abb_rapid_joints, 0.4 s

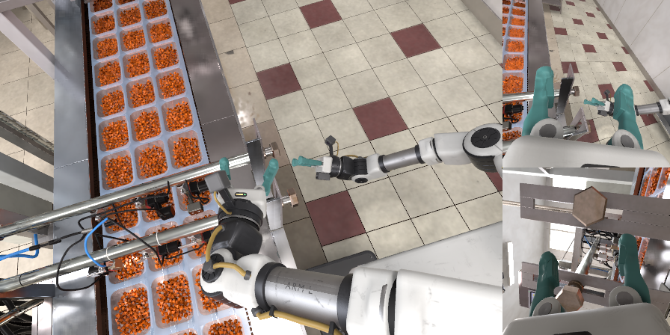R joints 14 110 50 73 -98 -54 -112, 484 168 1090, 36 91 21, 38 6 -92, 72. L joints 75 -13 15 140 -96 -75 -123, 364 322 1431, 89 -34 -29, -35 -94 2, 72. Torso joints 929. Camera 159 328 1888, 40 -2 -91, -27 -96 -10
T_ROB_R: MoveAbsJ [13.9,109.5,50.3,73.4,-97.9,-54.3,-111.9], vmax, fine, tool0;
T_ROB_R: g_MoveTo 72.0;
T_ROB_L: MoveAbsJ [74.7,-13.2,15.4,139.7,-95.7,-74.7,-123.2], vmax, fine, tool0;
T_ROB_L: g_MoveTo 72.0;
Set_torso [928.6];

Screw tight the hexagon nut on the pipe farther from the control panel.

T_ROB_R: MoveAbsJ [11.3,113.9,54.1,66.4,-95.6,-55.2,-119.5], vmax, fine, tool0;
T_ROB_L: MoveAbsJ [74.7,-13.3,15.3,139.5,-95.7,-74.9,-123.0], vmax, fine, tool0;
Set_torso [927.6];
